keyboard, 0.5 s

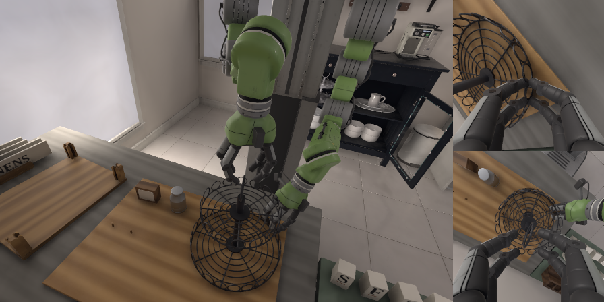R 58 333 382, 0 100 0, 98 0 22, 31, tips 18 -24 146, 18 23 147, -18 24 147, -18 -23 147. L 172 582 434, -38 91 -18, 82 42 39, 0, tips 19 7 145, 18 -7 146, -18 -6 146, -18 8 146. Base. Camera 614, 3 59 81, 100 -6 0

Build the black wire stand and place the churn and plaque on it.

R> d1 q62 x1 L> index 1 1 -1
